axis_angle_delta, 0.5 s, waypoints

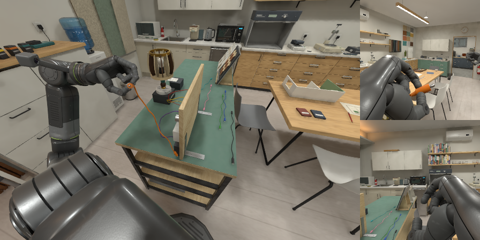R 384 -337 451, 38 79 -48, 78 1 62, 15, tips 17 25 107, 17 68 108, 6 43 75, -10 40 66, -22 39 60. L 230 310 449, 9 -87 -49, -74 27 -61, 1, tips 18 -35 106, 19 -56 108, 7 -45 62, -10 -43 56, -22 -42 51. Base. Head 35 44. Camera 56 37 609, 59 42 -69, 57 -82 -1

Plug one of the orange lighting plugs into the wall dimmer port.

right position: 0.2 0.7 0.1; rotation: -0.99 0.11 0.12 0.3; gripper: 1.5; thumb: 0.0 0.0 0.0; index: 0.0 0.0 0.0; middle: 0.0 0.0 0.1; ring: 0.0 0.0 0.0; little: 0.0 0.0 -0.1
left position: 0.1 0.6 -0.2; rotation: -0.93 0.30 -0.21 0.3; gripper: 0.0; thumb: 0.1 -1.1 -0.6; index: 0.3 1.2 -0.8; middle: 0.0 0.0 0.0; ring: 0.0 0.0 -0.1; little: 0.0 0.0 0.0
base: 3.9 5.6 3.6
head: -0.1 -0.1
